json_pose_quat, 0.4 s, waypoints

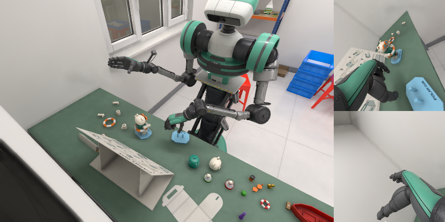R 489 -347 1226, 94 29 18, 21 -91 37, 96, tips 15 -12 123, 21 106 124, 4 106 125, -13 107 122, -28 104 102. L 456 -27 923, 22 -5 -97, -44 89 -15, 39, tips 15 -10 124, 16 -84 125, 6 -44 75, -10 -40 66, -21 -39 60. Base. Camera 920 338 1619, -55 -48 -68, -64 77 -2
{"right": {"position": [0.489, -0.347, 1.226], "rotation": [0.031, 0.603, 0.214, 0.768], "gripper": 0.096, "thumb": [0.015, -0.012, 0.123], "index": [0.021, 0.106, 0.124], "middle": [0.004, 0.106, 0.125], "ring": [-0.013, 0.107, 0.122], "little": [-0.028, 0.104, 0.102]}, "left": {"position": [0.456, -0.027, 0.923], "rotation": [0.104, -0.232, 0.966, -0.053], "gripper": 0.039, "thumb": [0.015, -0.010, 0.124], "index": [0.016, -0.084, 0.125], "middle": [0.006, -0.044, 0.075], "ring": [-0.010, -0.040, 0.066], "little": [-0.021, -0.039, 0.060]}, "base": [0.000, 0.000, 0.000]}

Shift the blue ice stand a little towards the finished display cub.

{"right": {"position": [0.488, -0.346, 1.226]}, "left": {"position": [0.407, 0.005, 0.929], "rotation": [0.102, -0.229, 0.967, -0.052], "ring": [-0.010, -0.041, 0.066], "little": [-0.021, -0.038, 0.059]}}
